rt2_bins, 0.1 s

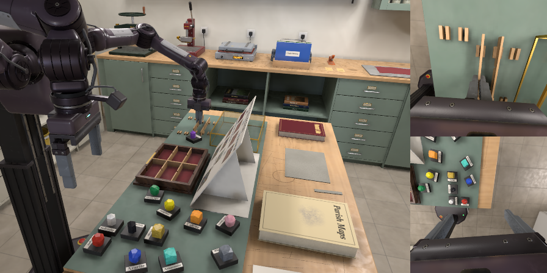R 389 -475 344, 0 0 -100, 0 -100 0, 110. L 528 439 43, 0 0 -100, 99 -17 0, 3. Base. Camera 668 -970 673, -7 89 -45, 100 9 2

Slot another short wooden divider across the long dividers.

0 128 128 128 128 128 128 0 124 119 140 127 126 111 254 128 128 128
